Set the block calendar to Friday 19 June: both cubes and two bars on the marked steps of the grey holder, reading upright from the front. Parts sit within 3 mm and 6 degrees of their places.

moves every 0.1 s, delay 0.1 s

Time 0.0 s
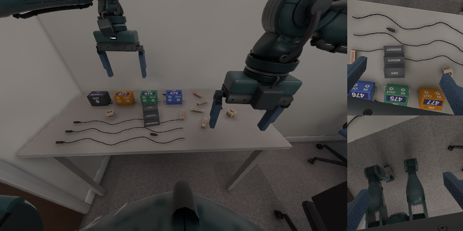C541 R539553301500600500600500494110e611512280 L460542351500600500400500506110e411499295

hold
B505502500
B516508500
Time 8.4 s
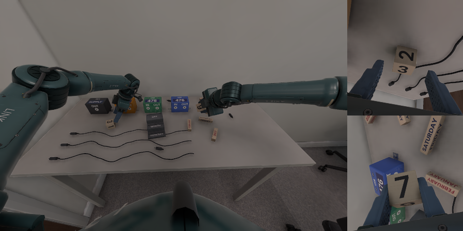C541 R532588369479573565530568433038e603525293 L422605366447582479538500407063e424534313

R449498502507475476500
R449500502507475476500
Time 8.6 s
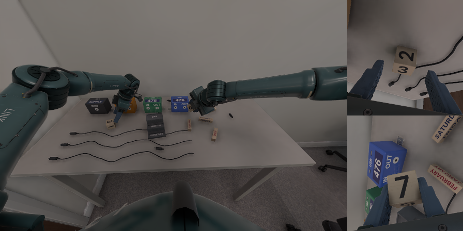C541 R521587369480574564554563444038e594522298 L422605366447582479538500407063e424533313

R450501503506475475500
R448503503506474475500
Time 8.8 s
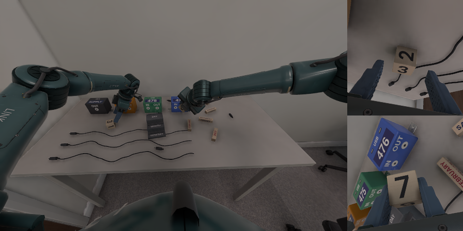C541 R511588370482574565573554458038e583520302 L422605366447582479538500407063e424533313

R450505502505474475500
R451509502505474475500
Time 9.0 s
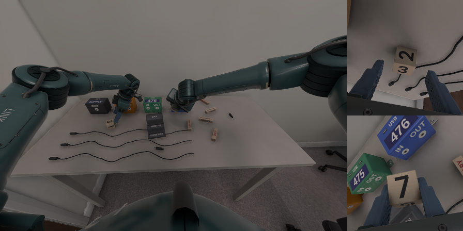C541 R500588370484574565588541475038e572518304 L422605366447582479538500407063e424533313

R454512503505475476500
R461517503504479480500
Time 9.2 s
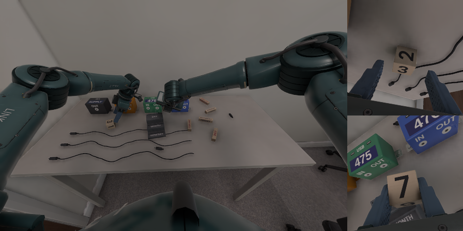C541 R489590371486575565597524494038e560519306 L422605366447582479538500407063e424533313

R470519503503483484500
R483517503502489491500e482518502
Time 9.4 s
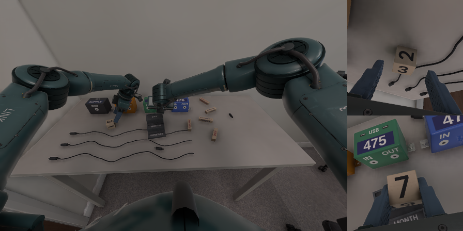C541 R481593371487575565599509510038e550521306 L422605366447582479538500407063e424533313

R494512502501495496500e496514502
Re501508502
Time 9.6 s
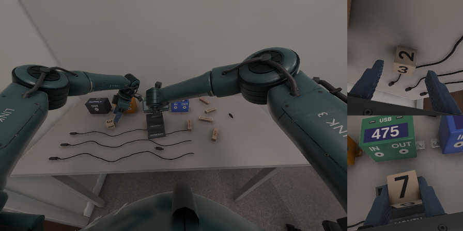C541 R476597372487575565598501519038e546525306 L422605366447582479538500407063e424533313

R501501500
hold
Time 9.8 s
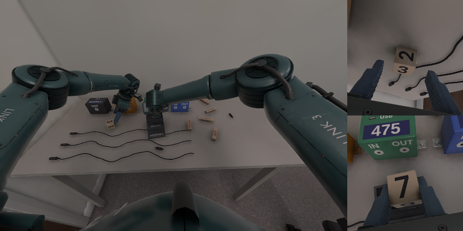C541 R476599372487575565598500520038e546527306 L422605366447582479538500407063e424533313

hold
R502502500
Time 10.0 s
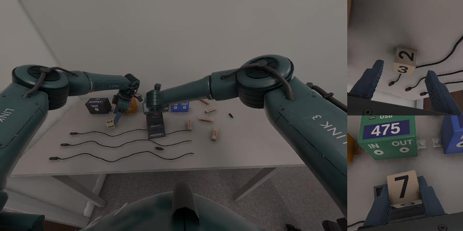C541 R476599372487575565598500520038e546527307 L422605366447582479538500407063e424533313

R503504499501500500500
R503505499
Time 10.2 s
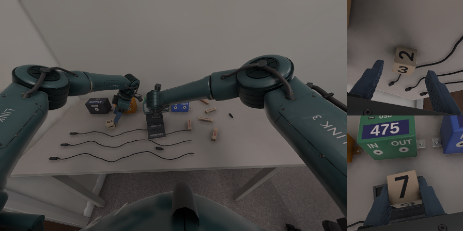C541 R477599372487575565598500520038e546527307 L422605366447582479538500407063e424534313

R502505500
R502504502
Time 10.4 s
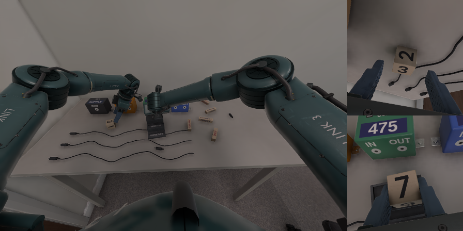C541 R477600372487575565598500520038e546527307 L422605366447582479538500407063e424534313

R502504503
R502503502504500501500
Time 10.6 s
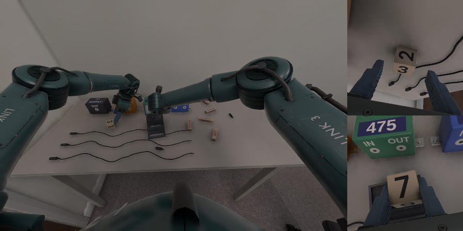C541 R478601372487575565598500520038e547528307 L422605366447582479538500407063e424534313

R501503500507500502500e504506502
R500502499
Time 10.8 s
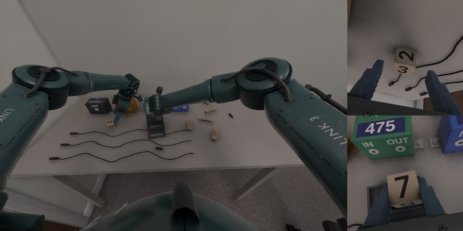C541 R478602373486572568598500520038e547528307 L422605366447582479538500407063e424534313

hold
hold
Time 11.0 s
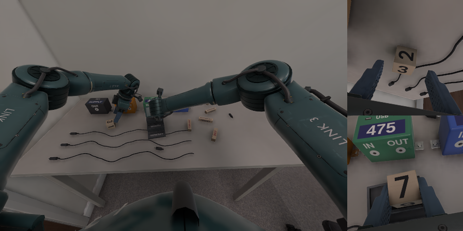C541 R478602373486570570598500520038e548530307 L422605366447582479538500407063e424534313

R500502499500500500519
hold
hold
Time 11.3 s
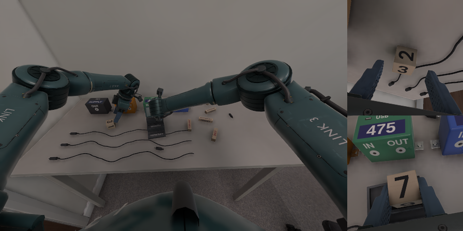C541 R478602373486570570598500519040e548530307 L422605366447582479538500407063e424534313

hold
hold
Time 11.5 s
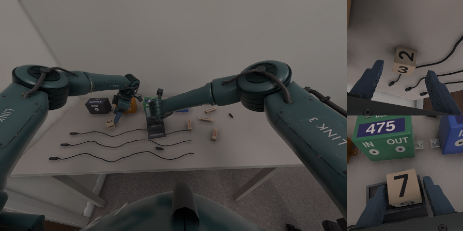C541 R478602372486570570598500520057e548530307 L422605366447582479538500407063e424534313

hold
R500490497 L496505499
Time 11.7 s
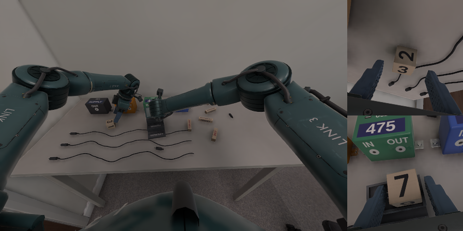C541 R478602372486570570598500520057e548530307 L422605366447582479538500407063e424534313

R503480493499500501540 L491510497
R510470489498503505540 L487516494e489511499
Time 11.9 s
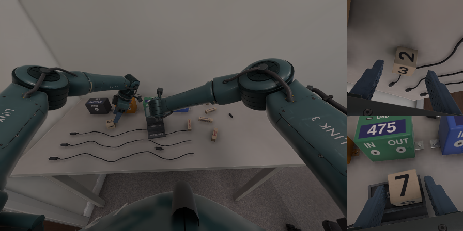C541 R478600371486570570598500520057e548529307 L421606366447582479538500407063e424534313

R520467486496507511540 L485520494e486515497
R532475485493512519537 L486520494499500500500
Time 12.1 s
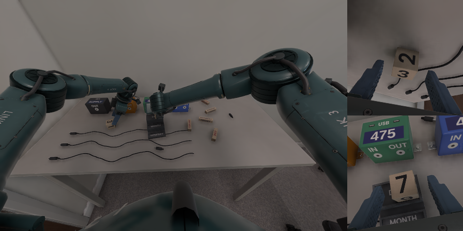C541 R481593369484570569598505517070e552524307 L418610365447582478538500407063e421535313

R540487486490515526500 L489516495
R545496486488518529500 L493511497
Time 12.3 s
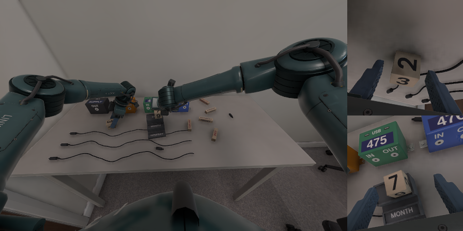C541 R488589366480572567598521507088e562520306 L415614364447582478538499407063e419538312

R545500486487518528500 L496506499500500500463
R544502485486518527500
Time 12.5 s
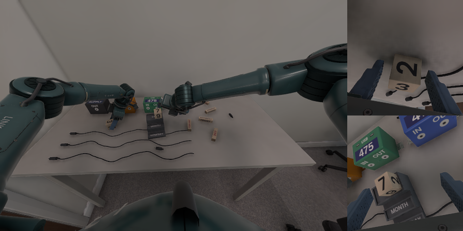C541 R497588363473572563591541492103e576522304 L414616363447582478538499407063e418540312

R544503486486518527500 L499501500
R544504486485518527500e556517472
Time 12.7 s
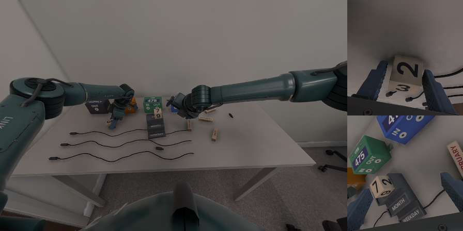C541 R507588360467573560580556476103e589525301 L414616363447582478538499407048e418540312

R544505486483518526500
R543505486483517525500
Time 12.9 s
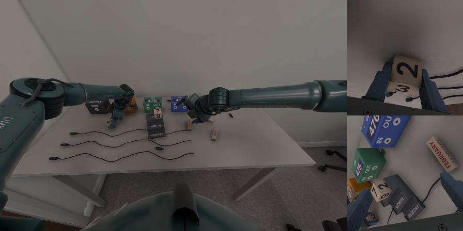C541 R516589357460572557563567460103e601529295 L413616363447582478538499407038e418540312

R543507486482517524500
R542508486481517524500
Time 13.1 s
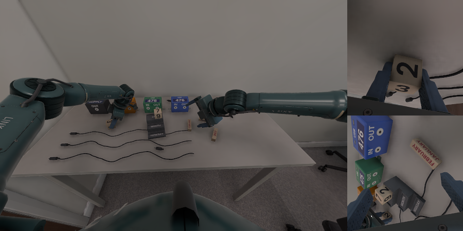C541 R523590355455571554549570448103e611532288 L413616363447582478538499407038e418540312

R541508487480517523500
R542509487479516523500
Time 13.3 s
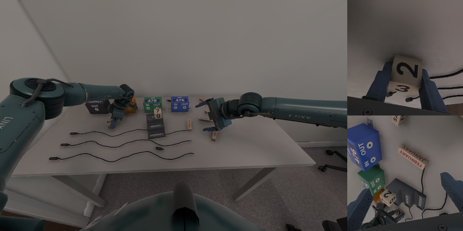C541 R534592352448570549525567430103e618535280 L413616363447582478538499407038e418540312

R541509487479516522500
R541511487478516522500
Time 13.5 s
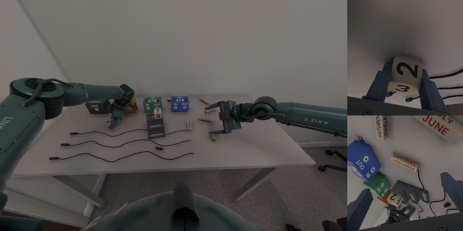C541 R543594349442568545506559419103e624538272 L413616363447582478538499407038e418540312

R539513487477515522500
R537515489476515521500
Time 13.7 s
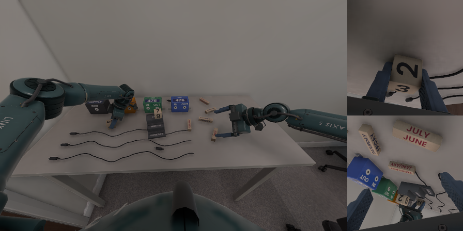C541 R551596347436565542488545411103e628542265 L413616363447582478538499407038e418540312

R533517490476514520500
R526520493479512517500
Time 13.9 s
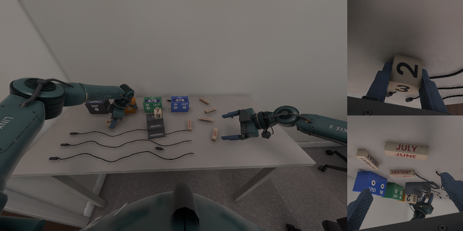C541 R559599344431562538473526407103e630545260 L413616363447582478538499407038e418540312

R517521496483509513500
R507517499489505508500
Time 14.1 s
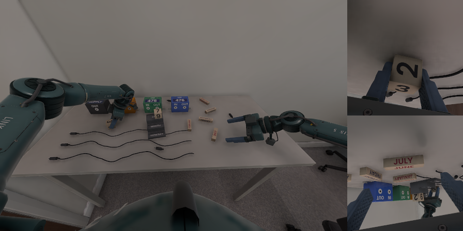C541 R564604343427559535463509407103e631547257 L413616363447582478538499407038e418540312

R499512500495502503500
hold
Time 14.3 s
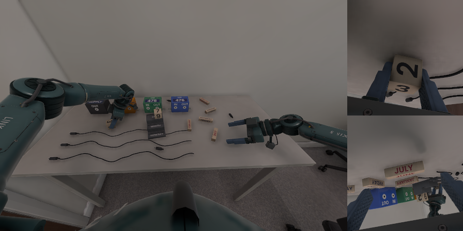C541 R565607343425557533460500408103e631549258 L413616363447582478538499407038e418540312

hold
R500500500500500500500
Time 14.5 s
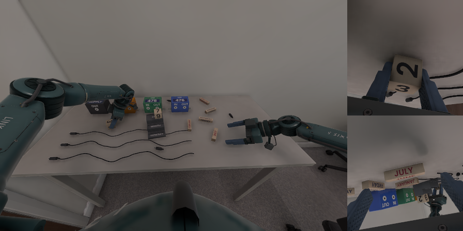C541 R565608343425557533460500408103e631550258 L413616363447582478538499407038e418540312

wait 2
L501493500
L503485500501500498500
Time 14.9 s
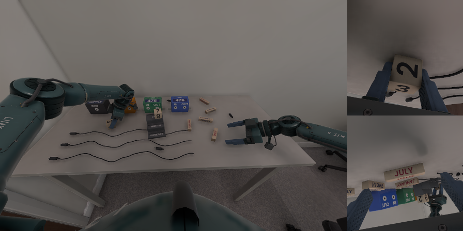C541 R565608343425557533460500408103e631550258 L413616363447582478538499407038e418540312

L511473501502500490500
L521466502504500481500
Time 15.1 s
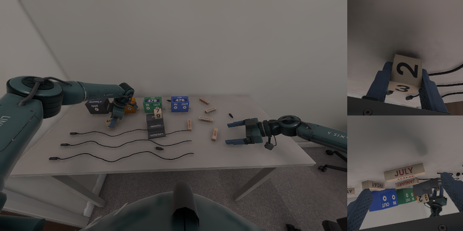C541 R565608343425557533460500408103e631550258 L414614363448582478538500407038e417538311

L531467504506501473500
L537476505506502469500
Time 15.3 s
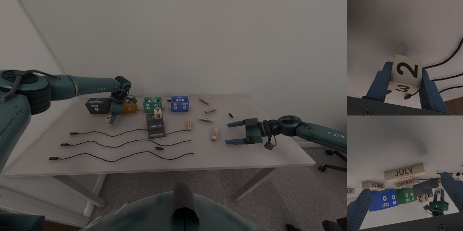C541 R565608343425557533460500408103e631550258 L418607364459589481537497407038e412533309

L539483506507502467500
L540487506508502467500
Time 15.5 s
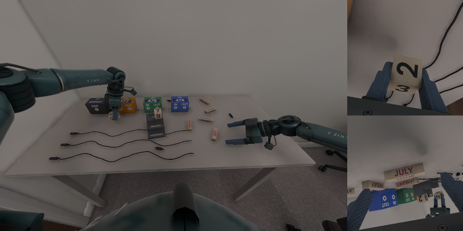C541 R565608343425557533460500408103e631550258 L425601365479597486535494407038e407531306

L540490505508502467500
L541491505508502466500
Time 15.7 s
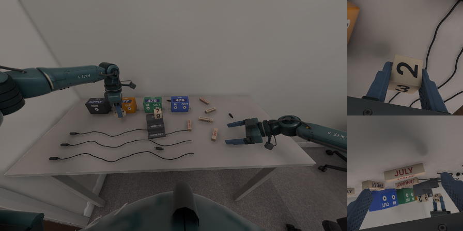C541 R565608343425557533460500408103e631550258 L434598366502600492532492406038e402532303

L541493505508502466500
L540494505509501466500
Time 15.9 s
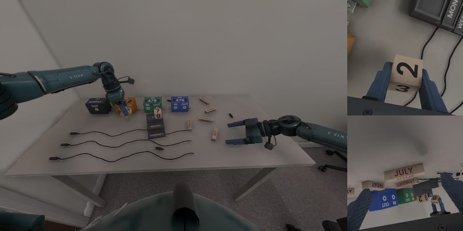C541 R565608343425557533460500408103e631550258 L442596367525597497528490405038e398535301

L540497505509501467500
L538499505510501469500
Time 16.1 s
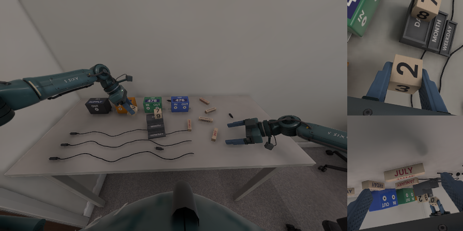C541 R565608343425557533460500408103e631550258 L449595368542591501525489404038e395539298

L534503503509501473500
L528506502507500478500e499523497
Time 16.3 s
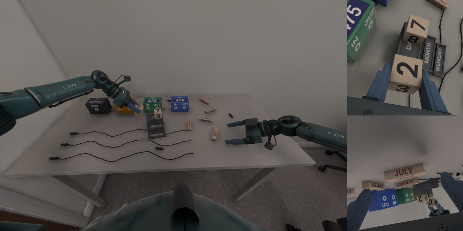C541 R565608343425557533460500408103e631550258 L459595369566575508522491403038e393545297

L518509501504500486500
L509508500502500493500
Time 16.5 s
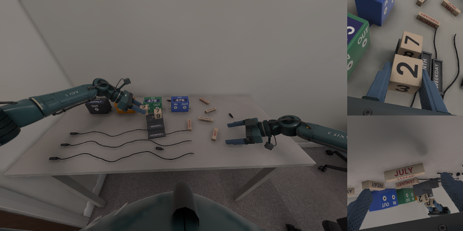C541 R565608343425557533460500408103e631550258 L465595370577562511520493402038e392550296

L504504500
hold
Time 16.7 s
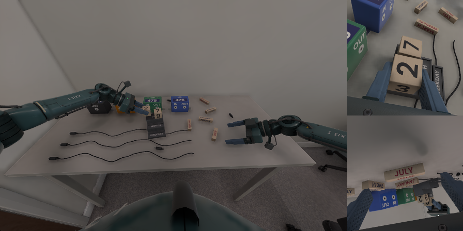C541 R565608343425557533460500408103e631550258 L467597370581558512520494402038e392552295

hold
hold
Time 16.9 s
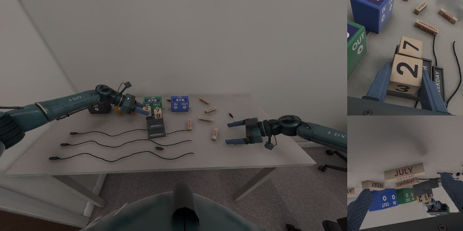C541 R565608343425557533460500408103e631550258 L467597370581557513520494402038e393553296

L504503498
L508506498499500500500
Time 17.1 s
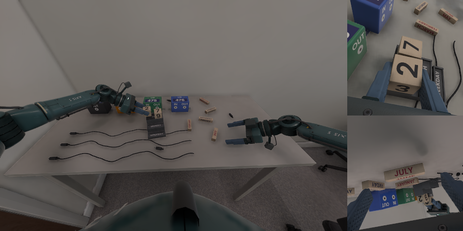C541 R565608343425557533460500408103e631550258 L467597370581557513520494402038e393553296

L510507498
L507505499
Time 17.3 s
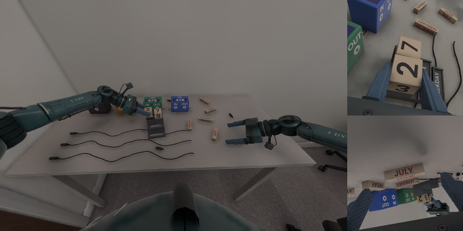C541 R565608343425557533460500408103e631550258 L469599369581557512520493402038e393553296

L504505499
L502505500
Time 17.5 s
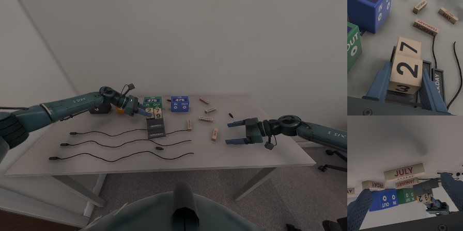C541 R565608343425557533460500408103e631550258 L471600369581557512520493402038e394554296

L501505501
L500504502
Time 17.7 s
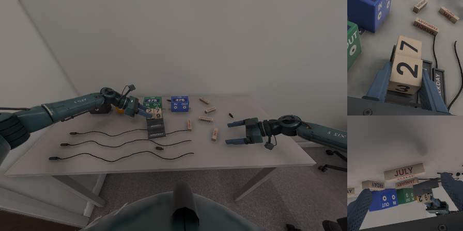C541 R565608343425557533460500408103e631550258 L471601369581557512520493402038e394554297

L500503501503500501500
L500503499507500502500
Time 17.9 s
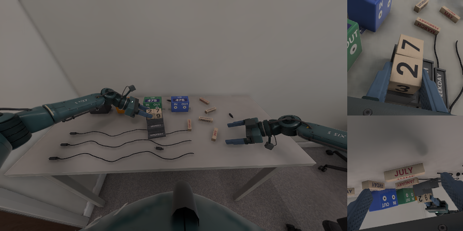C541 R565608343425557533460500408103e631550258 L471602370581557512520493402038e395555297

hold
hold
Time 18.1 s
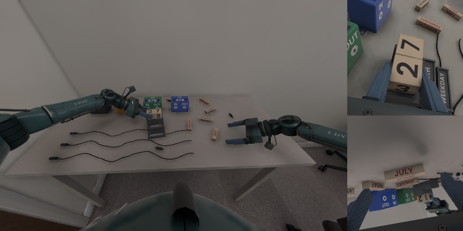C541 R565608343425557533460500408103e631550258 L471602369580558516520499402038e394555296

hold
hold
L500501500500500500519
